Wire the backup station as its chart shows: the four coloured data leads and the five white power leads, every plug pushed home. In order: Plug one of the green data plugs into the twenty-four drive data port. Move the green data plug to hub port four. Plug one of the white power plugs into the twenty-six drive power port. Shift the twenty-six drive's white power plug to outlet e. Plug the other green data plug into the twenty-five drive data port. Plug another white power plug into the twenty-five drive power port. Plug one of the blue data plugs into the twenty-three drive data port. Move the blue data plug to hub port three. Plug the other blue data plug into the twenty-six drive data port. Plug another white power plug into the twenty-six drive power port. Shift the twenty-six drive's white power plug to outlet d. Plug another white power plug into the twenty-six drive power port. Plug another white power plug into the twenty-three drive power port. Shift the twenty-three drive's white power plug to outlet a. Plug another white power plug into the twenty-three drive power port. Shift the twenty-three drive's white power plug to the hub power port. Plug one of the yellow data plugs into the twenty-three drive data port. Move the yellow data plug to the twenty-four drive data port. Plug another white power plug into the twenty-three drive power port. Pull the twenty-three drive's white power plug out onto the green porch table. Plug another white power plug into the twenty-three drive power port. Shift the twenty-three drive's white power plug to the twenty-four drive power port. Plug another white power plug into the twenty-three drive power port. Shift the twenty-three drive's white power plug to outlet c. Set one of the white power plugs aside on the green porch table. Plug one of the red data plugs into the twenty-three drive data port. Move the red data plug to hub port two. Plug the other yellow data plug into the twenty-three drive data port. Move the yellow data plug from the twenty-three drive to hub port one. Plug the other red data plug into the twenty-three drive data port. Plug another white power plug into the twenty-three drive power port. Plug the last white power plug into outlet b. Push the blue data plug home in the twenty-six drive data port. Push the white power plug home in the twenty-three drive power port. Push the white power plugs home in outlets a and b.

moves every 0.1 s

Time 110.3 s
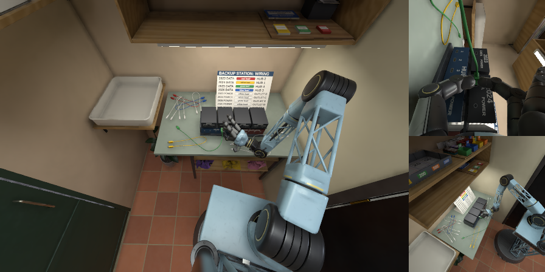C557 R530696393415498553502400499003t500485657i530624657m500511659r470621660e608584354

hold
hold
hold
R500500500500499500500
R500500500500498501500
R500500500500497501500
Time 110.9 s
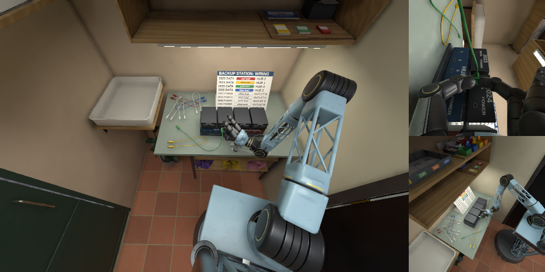C557 R530696393414497551502400499003t500485657i530624657m500511659r470621660e608584354

R500502499499497501500e518506493
R499503498e542512482
R501501499499499501500e558517472
R502497501500499500500e554517470
R502496502e534510479
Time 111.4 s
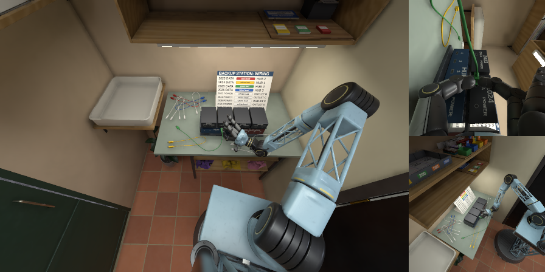C557 R529697393413497549503400500003t500485657i530624657m500511659r470621660e627591345

R501497501501499500500e514503491
hold
hold
hold
R500501501500503498500
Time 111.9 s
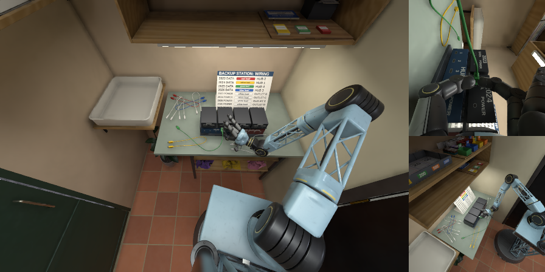C557 R530696393413497549503400499003t500485657i530624657m500511659r470621660e630592343

R499501502501505497500
R499500502501504497500
R499500503
R500500506
R500500507
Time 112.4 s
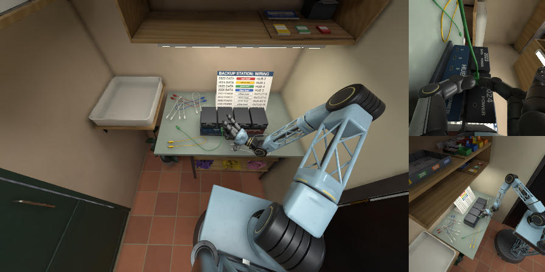C557 R530696395415499553500400498003t500485657i530624657m500511659r470621660e630591342

hold
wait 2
R500500505
R500500506
R500500508
R500500509
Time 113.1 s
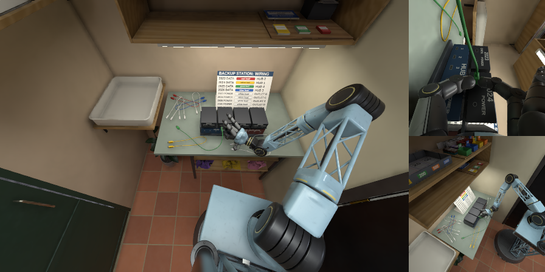C557 R530696396415499552500400498003t500485657i530624657m500511659r470621660e630591343

R500500510
R500500510
R500500510
R500500512
R500500513
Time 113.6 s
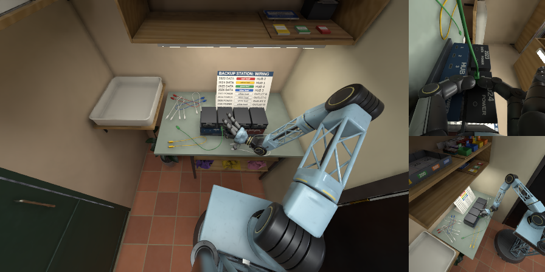C557 R530696398415499552500400498003t500485657i530624657m500511659r470621660e630591343

hold
R500500508
R499500505
R499500503
R499500501
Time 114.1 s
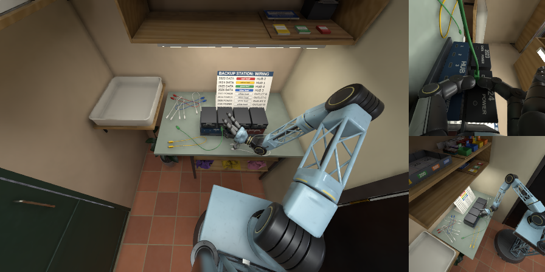C557 R530696398415500553499400498003t500485657i530624657m500511659r470621660e630591343

R499500500
hold
hold
Rt500510494m500483490r500504497
Rt500501499i500501500m500498499r500501500
Rt500499500m500500501
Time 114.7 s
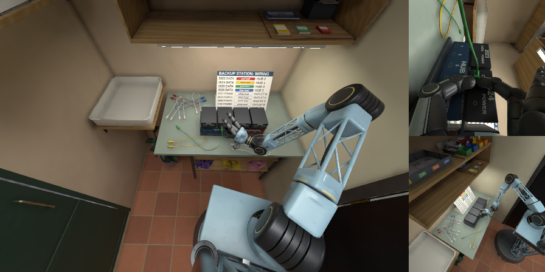C557 R530696398415500553499400498003t500485657i530624657m500511659r470622659e630591343

R499500501m500501500
Rt500499500m500501500
Rt500498500i500501499m500501500
Rt500495500m500504500
Rt500490501m500510500r500502498
Rm500511500r500503497
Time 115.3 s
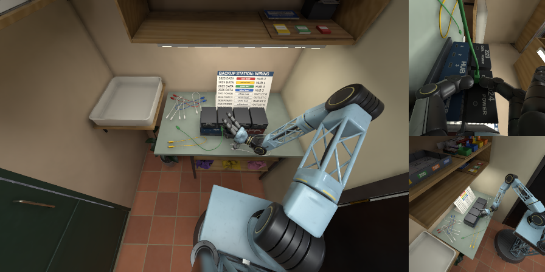C557 R530696398415499553500400498013t500480657i530623659m500516660r470620661e630591343

Rt500496501m500506501r500504496
Ri500502498
hold
Ri500503497m500499500r500503497
hold
R501500499
R502500496r500503497
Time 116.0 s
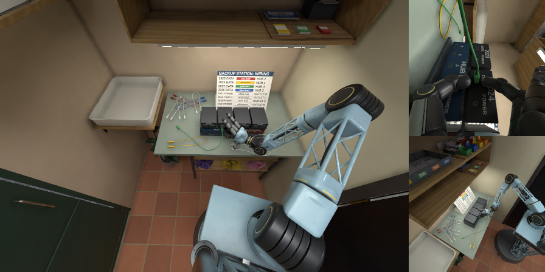C557 R530697397415499553500400498023t500476658i530622659m500522660r470618663e630591343

R503500492r500503497
R505500488r500503497
R507500483r500504497
R510500478
R511500475
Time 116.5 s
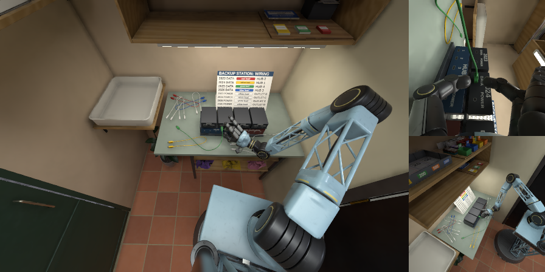C557 R533696390415500553499400498023t500476658i530622659m500522660r470618663e633590340

R511500475r500505496
R508500481r500505496e506498494
R504500490r500504496e502499498
Re499500501
Rr500503497
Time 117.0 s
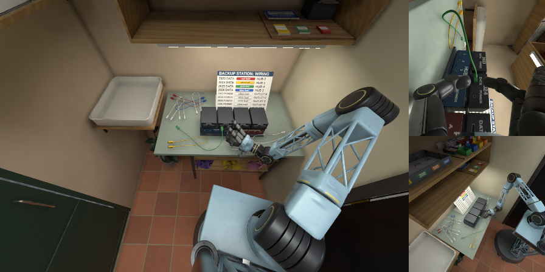C557 R536697383415499553500400498023t500476658i530622659m500522660r470621660e636590337

Rr500503497
R500494499
R500482496
R500471493
R500467491r500503497
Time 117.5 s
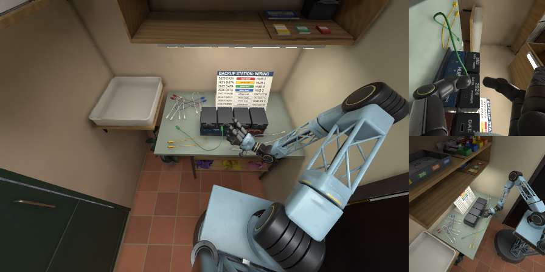C557 R536689381415500553499400498023t500476658i530622659m500522660r470621661e636583335

R500467492
R500467492
R500473493r500503497
R500485496
Rr500503497e497497500
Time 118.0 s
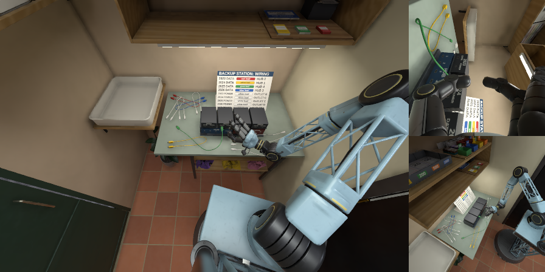C557 R536676378415500553499400499023t500476658i530622659m500522660r470618663e634569328

Rr500506495
hold
hold
hold
R499500500501500499500
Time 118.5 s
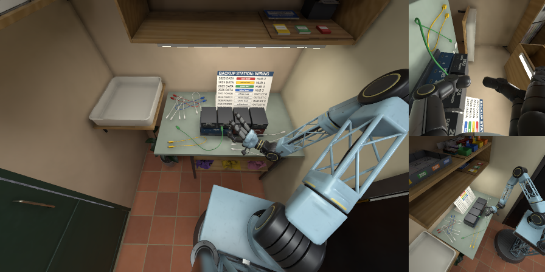C557 R536676378415499553500400498023t500476658i530622659m500522660r470624658e633569329

R498500499
R498500499502499498500
R498500499503498497500
R497500498504498496500
R497500498504498496500
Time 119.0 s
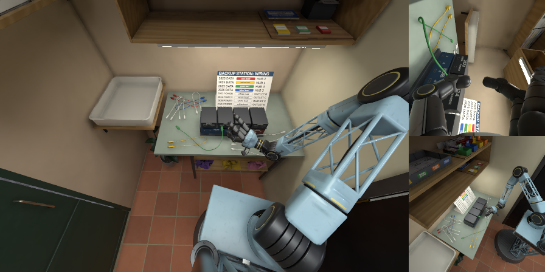C557 R535677377414501551495400493023t500476658i530622659m500522660r470624657e632568329

R496500498505498495500
R496500498506498495500
R495500497506498494500
R495500496507497493500e498495498
R495500496508496493500
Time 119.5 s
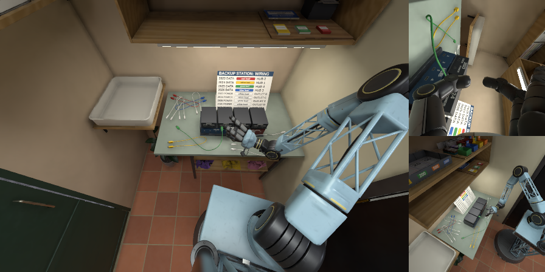C557 R533677376412505547485403481023t500476658i530622659m500522660r470624657e631565329

R495500496509496492500
R494500496509496492500
R493500495510496491500
R493501495511495491500
R493501495511494490500e494492498
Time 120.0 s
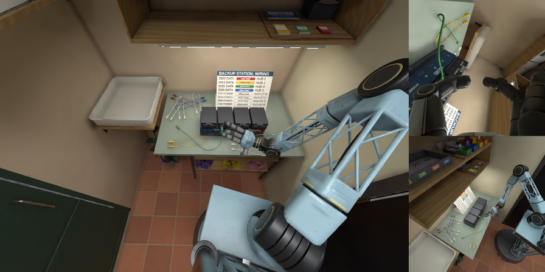C557 R529677373410510541473411463023t500476658i530622659m500522660r470624657e627562329

R493501495512494490500
R494500494513494490500
R493501494514493489500
R493501494514493489500
R493501494515492489500
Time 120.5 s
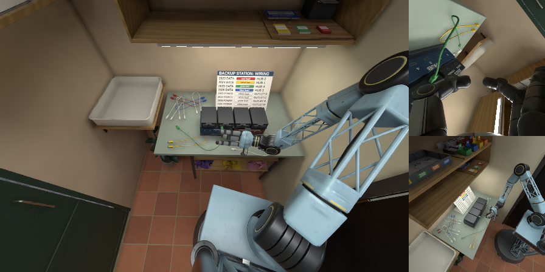C557 R526678370408518534463429439023t500476658i530622659m500522660r470624657e624557328

R494501493516492489500
R494502493516491488500e492489497
R494502493517491488500
R494502493518490488500
R494502493518489488500
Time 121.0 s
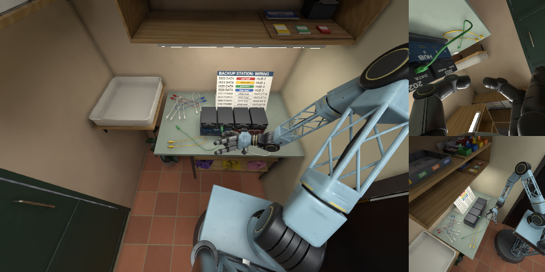C557 R523679366408528526464460416023t500476658i530622659m500522660r470624657e619552327

R495502493518489488500
R496503492519488488500
R496503493520488488500
R496503493520487487500
R496502493520486487500
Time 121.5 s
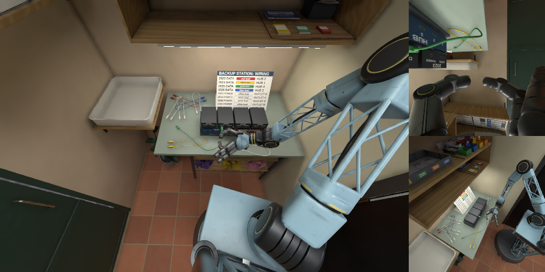C557 R521681363410539519478495403023t500476658i530622659m500522660r470624657e613545326

R497502493521485488500
R498503494521485488500
R499503494522485488500
R499502494522484488500
R500502495522483488500
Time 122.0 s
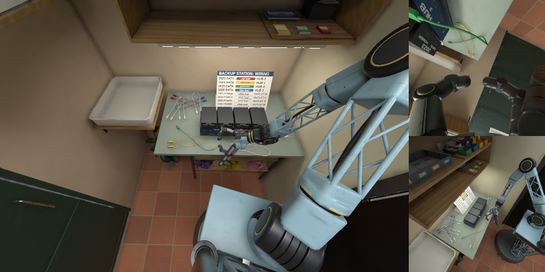C557 R520683359416553512511539409023t500476658i530622659m500522660r470624657e607539323

R501502496522482488500
R501502495522481488500e483486494
R501502496521481489500e482486494
R501502497521480489500e484487494
R502501498522479489500
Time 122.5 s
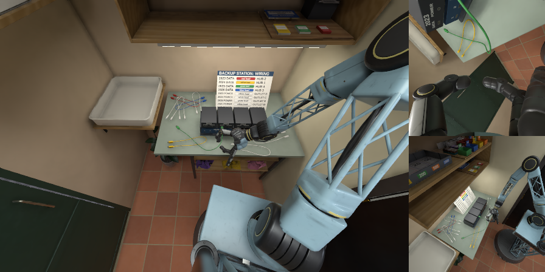C557 R521684357424565507549564440023t500476658i530622659m500522660r470624657e600532320

R503501498522479488500e485486491
R504500498521479488500
R504500499521478489500e484487491
R504499501521478489500e484487491
R504499502521477489500e484488491
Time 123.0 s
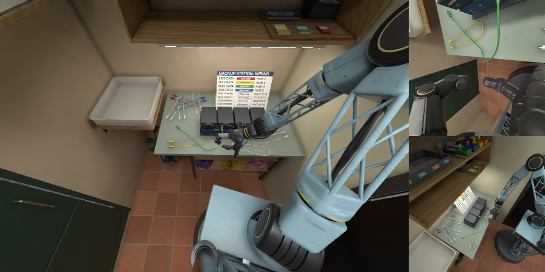C557 R523684357436576507576565491023t500476658i530622659m500522660r470624657e593526315

R504498502520477488500e485488490
R505498502520477488500e486488490
R505497503519476489500e486488489
R505497503519476489500e486490489
R505496504518476488500e485489488
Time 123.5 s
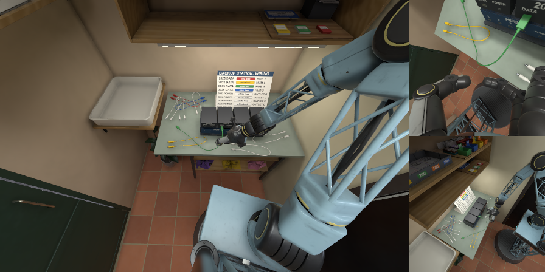C557 R526683358447584510580545540023t500476658i530622659m500522660r470624657e586520310

R505495505518476488500e486489489
R505494506518476488500e486490488
R505494506517476488500e487490488
R504493506516476488500e487491488
R504492507516476488500e487491488
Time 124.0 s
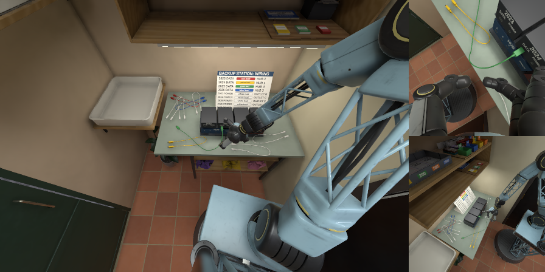C557 R529680362461590518555507583023t500476658i530622659m500522660r470624657e580515304

R504492508515476488500
R504491508515476487500
R504490508514477487500e488492487
R504490508514477487500e486492487
R502489507513477487500
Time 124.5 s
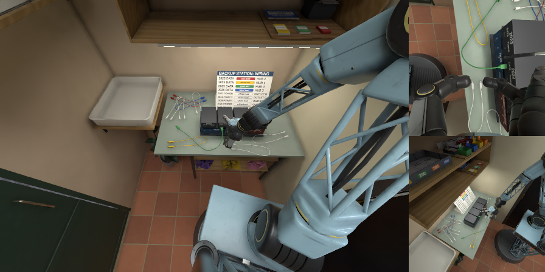C557 R531675366472592527513475596023t500476658i530622659m500522660r470624657e574511298

R502489508513478487500
R502489508512479487500
R502488508512479487500
R500488508511480487500
R501487508511480487500
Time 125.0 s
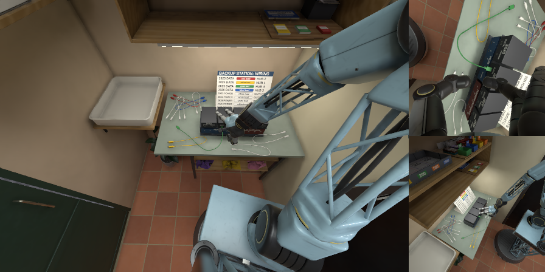C557 R532669371480591537470458586023t500476658i530622659m500522660r470624657e569508291

R500487508510481488500
R500487508510482488500e494495489
R500487508510482488500e494496489
R500487507510482487500e494496489
R499487507509483487500e493496489
